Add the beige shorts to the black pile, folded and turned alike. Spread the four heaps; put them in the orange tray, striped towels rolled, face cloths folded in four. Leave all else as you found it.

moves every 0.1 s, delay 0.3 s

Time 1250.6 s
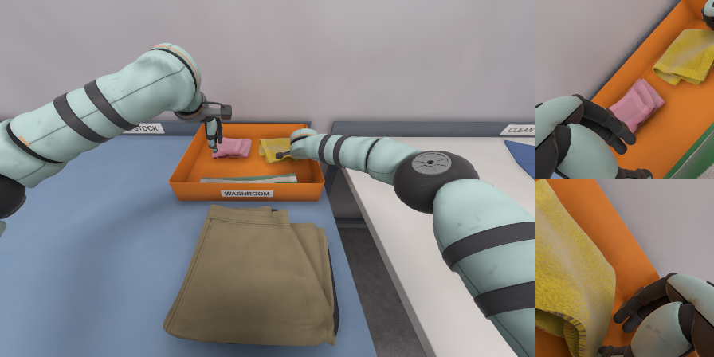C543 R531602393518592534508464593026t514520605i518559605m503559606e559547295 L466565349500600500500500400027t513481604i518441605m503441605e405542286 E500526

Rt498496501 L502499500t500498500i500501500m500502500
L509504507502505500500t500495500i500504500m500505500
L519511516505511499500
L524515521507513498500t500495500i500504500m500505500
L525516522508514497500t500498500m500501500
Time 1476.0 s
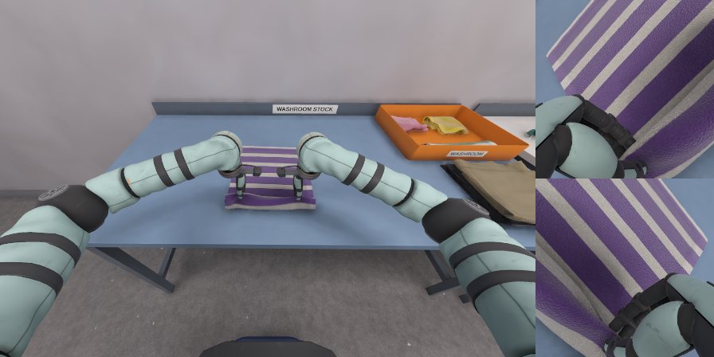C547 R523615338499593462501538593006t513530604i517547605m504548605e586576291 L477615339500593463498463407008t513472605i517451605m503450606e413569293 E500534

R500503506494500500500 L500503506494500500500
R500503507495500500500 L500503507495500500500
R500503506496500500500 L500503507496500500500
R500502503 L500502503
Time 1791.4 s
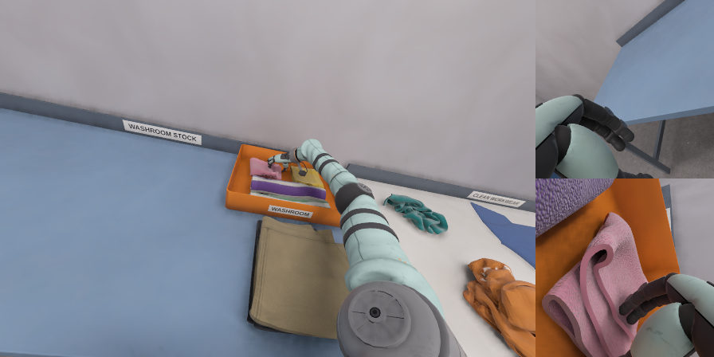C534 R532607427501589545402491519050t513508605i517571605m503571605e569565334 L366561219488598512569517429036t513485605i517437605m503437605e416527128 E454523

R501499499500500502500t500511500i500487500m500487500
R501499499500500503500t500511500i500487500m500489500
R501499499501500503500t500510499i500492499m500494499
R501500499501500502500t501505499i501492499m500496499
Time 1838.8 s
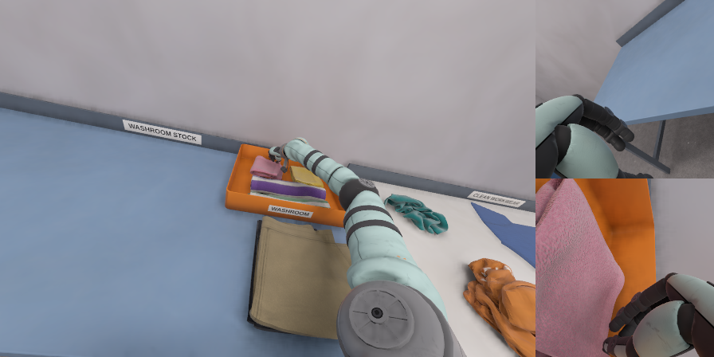C534 R530602435523582553419486557006t513530605i518548605m504548605e571562334 L366561219488598512569517429036t513485605i517437605m503437605e416527128 E454523

R504500501
R503500501
R504499501
R504499501
R504500501
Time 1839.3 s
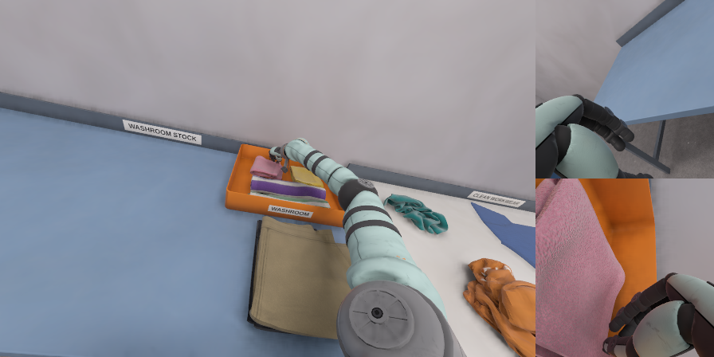C534 R531602436523582553419486557006t513530605i518548605m504548605e570562334 L366561219488598512569517429036t513485605i517437605m503437605e416527128 E454523

R504500501
R504500501
R504500501
R504500501
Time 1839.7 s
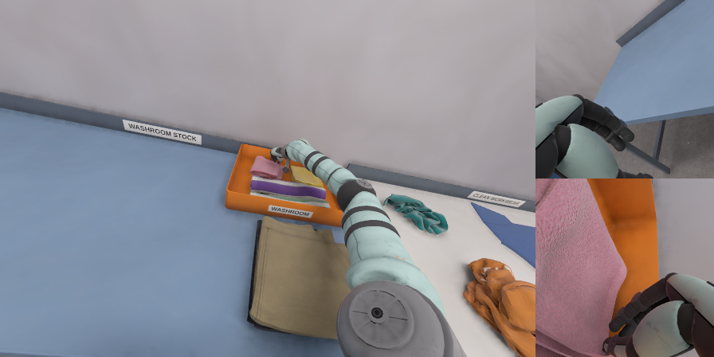C534 R532603437523582553419486557006t513530605i518548605m504548605e570563334 L366561219488598512569517429036t513485605i517437605m503437605e416527128 E454523

R504499501
R504499501
R504500501
R504501501
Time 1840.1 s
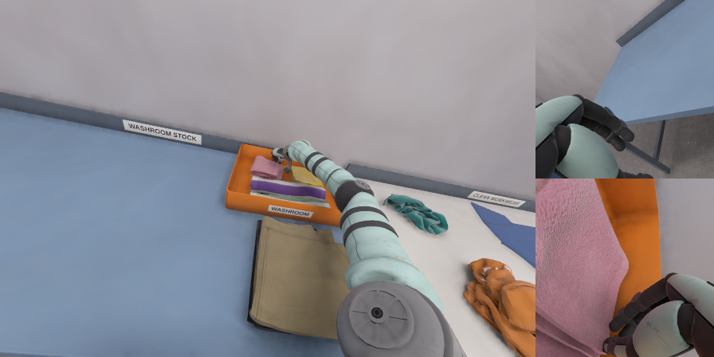C534 R534604438523582553419486557006t513530605i518548605m504548605e569564335 L366561219488598512569517429036t513485605i517437605m503437605e416527128 E454523

R504501501
R504501501
R503502500
R503502500
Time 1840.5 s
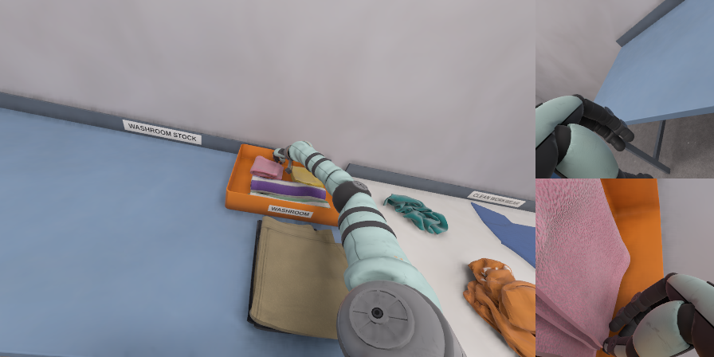C534 R535605439523582553419486557006t513530605i518548605m504548605e567565335 L366561219488598512569517429036t513485605i517437605m503437605e416527128 E454523

R503502500
hold
hold
Rm499501500
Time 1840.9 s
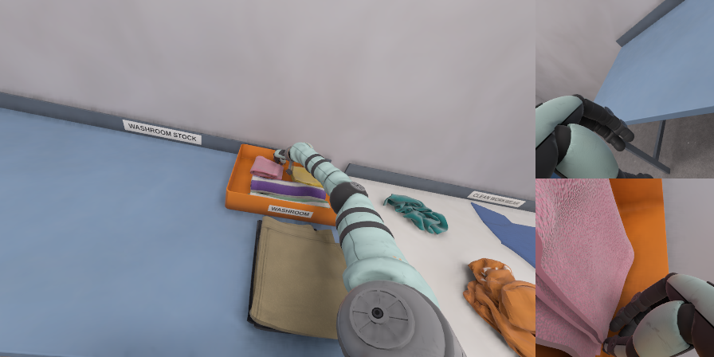C534 R537606440523582553419486557005t513530605i518548605m504548605e566566335 L366561219488598512569517429036t513485605i517437605m503437605e416527128 E454523

Rm499502501
hold
R501499499
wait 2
R501492499
R501485498i501500501m500502501
R502482495499500501500
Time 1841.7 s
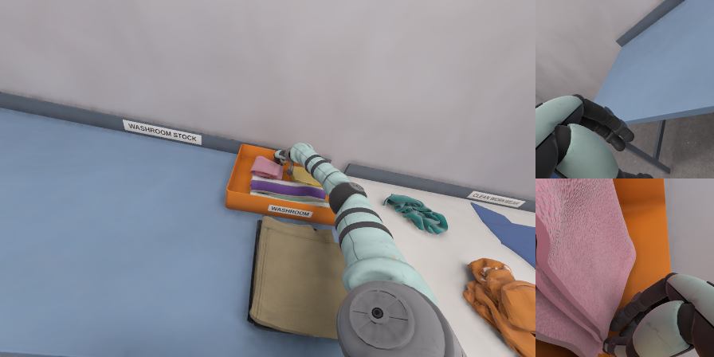C534 R537607440523582553419486557005t513530605i518548605m503548605e566566335 L366561219488598512569517429036t513485605i517437605m503437605e416527128 E454523

R503482492498500501500m500502500
R503483491497500502500i499500499m500500499
R503483491497499502500i499500499
R503483492498499502500m500499500e507489498
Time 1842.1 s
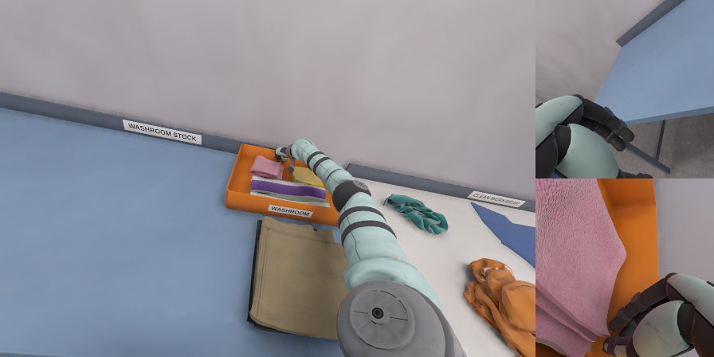C534 R537602440523582552419486557006t513530605i518549606m503549606e568564335 L366561219488598512569517429036t513485605i517437605m503437605e416527128 E454523

R503484492498500502500
R505485489497499502500
R506487487497498503500
R506488487498498503500
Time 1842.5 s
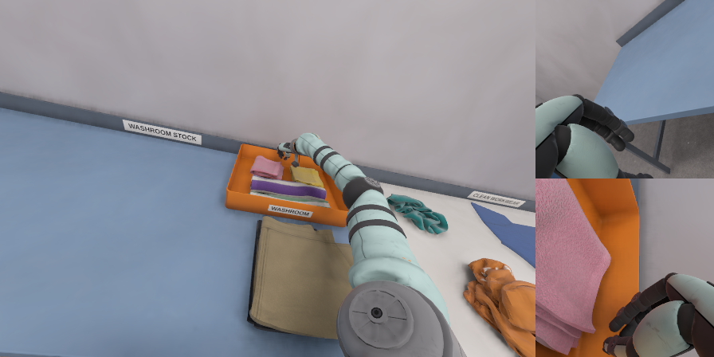C534 R538595436520585549419486557006t513530605i518548605m503549605e573559334 L366561219488598512569517429036t513485605i517437605m503437605e416527128 E454523

R506488487498498503500
R507488487497498503500
R507488486497498503500
R506488486497498503500
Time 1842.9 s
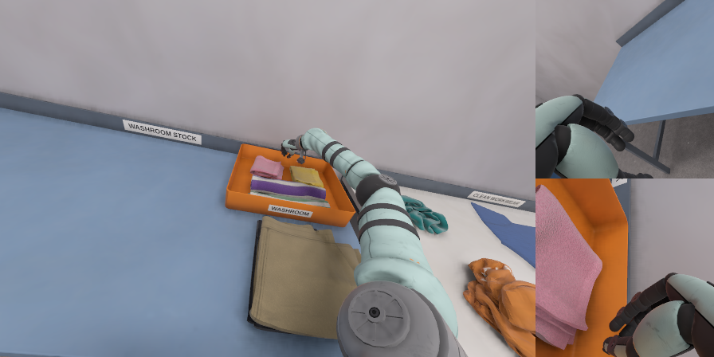C534 R540590432516587546419485556006t513530605i517548605m503549606e579555331 L366561219488598512569517429036t513485605i517437605m503437605e416527128 E454523

R506488487497498503500
R506488487497498503500
R506488488498498503500
R504493492
